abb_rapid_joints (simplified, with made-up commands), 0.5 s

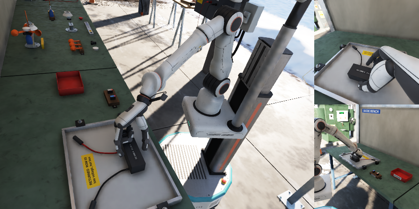R joints -27 9 122 73 25 -57, 516 388 53, -19 52 -84, 94 33 -1, 50, tips 21 18 177, 22 115 178, 9 62 105, -14 57 94, -31 56 85. Torso joints 402. Camera 565 908 716, -17 -77 -62, -98 9 15
MoveAbsJ [-26.9,9.3,122.2,72.7,24.7,-56.8], v10, fine, tool0;
g_MoveTo 49.6;
Set_thumb [21.2,17.5,176.8];
Set_index [21.5,115.2,178.2];
Set_middle [8.8,61.6,105.3];
Set_ring [-14.0,57.0,93.9];
Set_little [-30.5,55.6,84.7];
Set_torso [401.6];

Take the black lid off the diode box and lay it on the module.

MoveAbsJ [-26.9,10.1,122.6,76.0,24.3,-60.0], v30, fine, tool0;
g_MoveTo 45.0;
Set_thumb [21.2,21.5,176.8];
Set_index [21.5,111.2,178.2];
Set_middle [8.1,61.6,105.8];
Set_ring [-14.1,56.9,93.9];
Set_little [-30.0,55.4,85.3];
